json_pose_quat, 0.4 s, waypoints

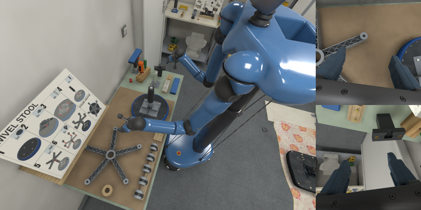R 366 -430 263, 23 -52 -82, 91 41 0, 72. L 565 276 239, 54 -26 -80, -39 -92 4, 84. Base. Camera 310 678 1129, 7 -57 -82, -97 -22 7
{"right": {"position": [0.366, -0.430, 0.263], "rotation": [0.251, 0.519, 0.801, -0.163], "gripper": 0.072}, "left": {"position": [0.565, 0.276, 0.239], "rotation": [0.080, 0.932, -0.181, 0.305], "gripper": 0.084}, "base": [0.000, 0.000, 0.000]}

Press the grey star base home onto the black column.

{"left": {"position": [0.622, 0.406, 0.152], "rotation": [0.031, 0.940, -0.077, 0.331]}}
